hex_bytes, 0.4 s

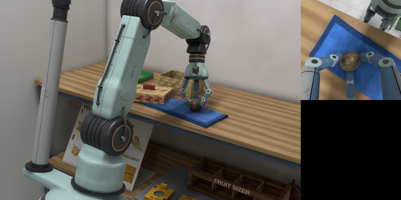R 185 493 1335, 0 93 -36, -78 23 59, 42, tips 0 -29 146, 25 14 145, -26 13 146. Base. Camera 536, 1 34 94, 100 -4 0

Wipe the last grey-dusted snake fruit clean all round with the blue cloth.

81C782840B566CA892CE980080080080E7F5805800800800800800800
